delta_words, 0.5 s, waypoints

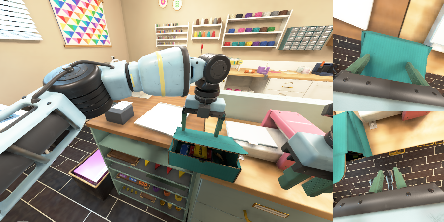R 265 241 119, 5 99 14, 95 0 -31, 30. L 118 256 309, 0 100 -1, 95 0 -31, 100. Base. Head 18 30. Camera 1238, 0 50 87, 100 0 0

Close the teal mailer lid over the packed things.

R away 1 tipaway 0 L right 9 down 30 away 28 tipaway 0 B500500500
